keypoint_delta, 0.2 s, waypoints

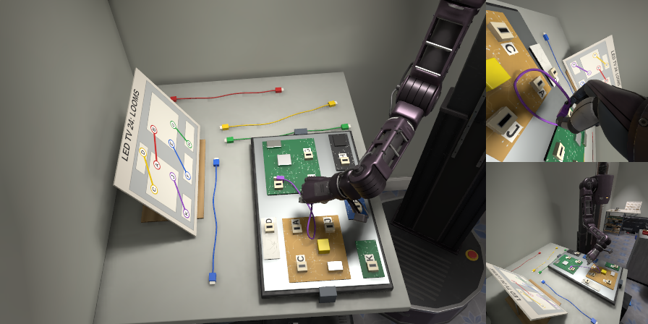R 117 933 614, -8 91 41, -100 -8 -3, 6, tips 13 26 104, 13 52 105, 5 37 53, -9 36 48, -18 35 43. Base. Camera 1040, -5 78 63, 100 6 0

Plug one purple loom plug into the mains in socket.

R498529504494485526506487524t500508498i501492498m500501499r500501499l500501500 B500500500
